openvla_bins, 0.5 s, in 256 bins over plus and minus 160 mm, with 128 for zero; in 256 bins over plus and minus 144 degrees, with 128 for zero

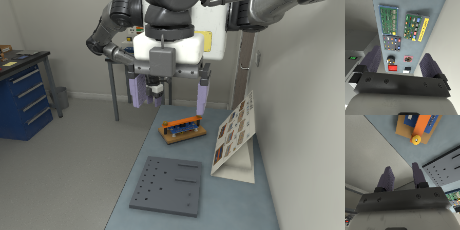R -97 -67 1240, 0 87 50, 79 31 -54, 45. L -4 -25 391, 0 87 50, 97 12 -21, 94. Base. Camera 779, 0 -87 -50

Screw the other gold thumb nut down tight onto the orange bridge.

126 126 127 128 128 128 122 128 128 128 128 128 128 255 128 128 128
